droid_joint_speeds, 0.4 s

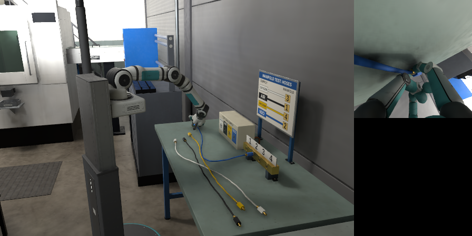R joints -6 86 55 -109 -43 57, 755 237 14, 22 67 -71, 21 68 71, 38, tips 0 28 100, 11 -2 145, 16 21 108, -16 22 108, -12 -3 145. Torso joints 907. Base. Camera -529 -1546 776, 50 81 -30, 84 -53 -2

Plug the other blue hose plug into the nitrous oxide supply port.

[0.06, -0.35, 0.55, 0.60, 0.15, -0.37, 0.76, 0.000, 0.000, 0.000, 0.000, 0.000, 0.000, 0.000, 0.000, 0.000, 0.000, 0.000, 0.000, 0.000, 0.000, 0.000, 0.000, 0.000, 0.000, 0.000]
